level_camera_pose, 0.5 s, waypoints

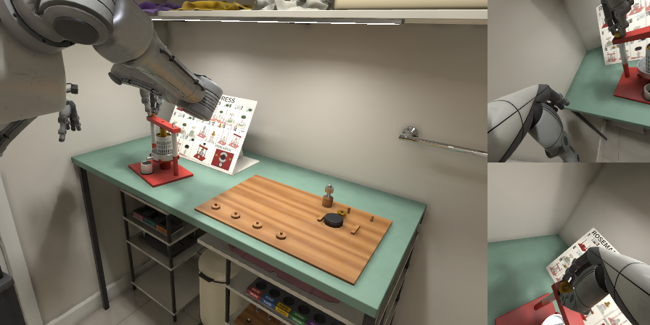R -342 305 1206, 0 100 0, 21 0 98, 19, tips 16 34 134, 25 70 135, 7 67 134, -11 47 60. L -570 338 1029, 0 100 0, 17 0 -99, 104, tips 9 10 133, 25 -112 135, 6 -113 135, -11 -113 131. Base. Camera 1370, 1 38 92, 100 -3 0
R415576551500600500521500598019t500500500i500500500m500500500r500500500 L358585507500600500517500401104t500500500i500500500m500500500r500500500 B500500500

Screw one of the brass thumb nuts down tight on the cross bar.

R414576552500600499497500600020t500499500m500501500 B500501500
